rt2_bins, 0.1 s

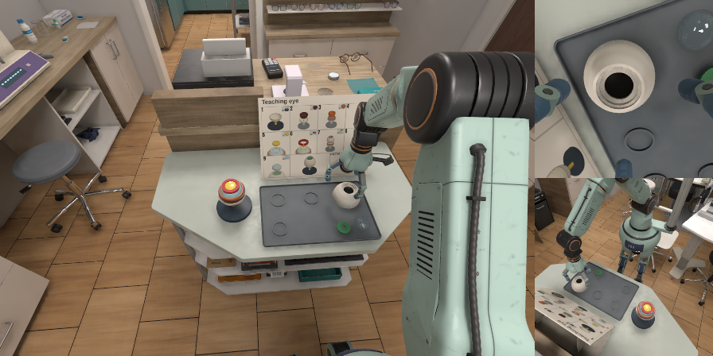R 500 -176 98, -1 0 -100, -56 83 0, 106, tips 0 -61 147, 53 30 147, -53 30 147. Base. Camera 49 193 718, 64 -14 -76, -21 -98 0

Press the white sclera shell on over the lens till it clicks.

0 127 126 127 128 128 128 65 128 128 128 128 128 128 128 128 128 128 128 128
